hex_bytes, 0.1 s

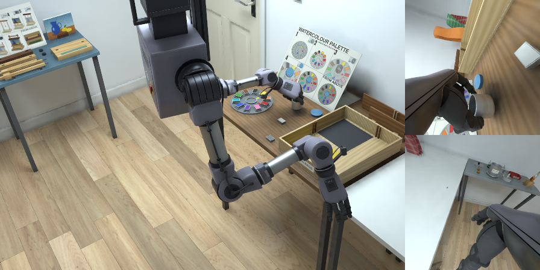R 371 1178 1103, 18 94 29, 25 24 -94, 96, tips 15 -12 123, 26 105 124, 5 106 125, -16 106 122, -40 102 103. L 354 1255 1845, 43 80 42, -79 10 60, 28, tips 14 -15 124, 23 -71 126, 5 -44 71, -11 -40 63, -27 -37 57. Base. Camera 1307, -5 61 79, 100 8 0

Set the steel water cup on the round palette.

8008008008008008000008008008008008008008008008008008008008008008007DF8847A3800800800DEE8008008008008008008008007EF8008007EF7FF8007EE800800800
